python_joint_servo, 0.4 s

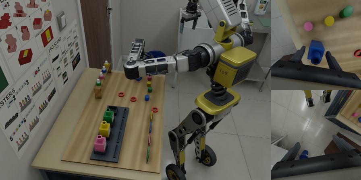R joints 132 32 -109 103 -55 88 -115, 389 -109 295, 0 0 -100, 0 100 0, 110. L joints 70 61 -75 109 80 -91 68, 416 279 73, 0 0 -100, -37 93 0, 70. Torso joints 439. Base. Camera -541 986 899, 62 -45 -64, -57 -82 2
right.servo_j([2.302, 0.554, -1.901, 1.799, -0.959, 1.531, -2.014])
right.gripper.move(0.110)
left.servo_j([1.223, 1.064, -1.309, 1.895, 1.401, -1.586, 1.186])
left.gripper.move(0.070)
torso.move(0.439)
base.move(0.000, 0.000, 0.000)

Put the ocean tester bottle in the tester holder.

left.servo_j([1.209, 1.066, -1.313, 1.896, 1.388, -1.567, 1.185])
